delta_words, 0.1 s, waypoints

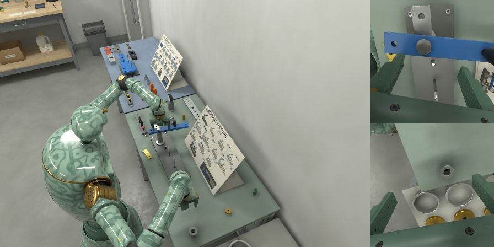R -28 1041 504, 0 100 -1, 94 0 34, 110. L -159 1071 1020, -1 99 15, 99 -1 11, 78. Base. Camera 1252, -1 71 70, 100 2 0

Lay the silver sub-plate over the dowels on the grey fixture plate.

R left 1 up 1 tipaway 0 L left 30 up 10 away 90 tipnear 2 ccw 11 B500500500
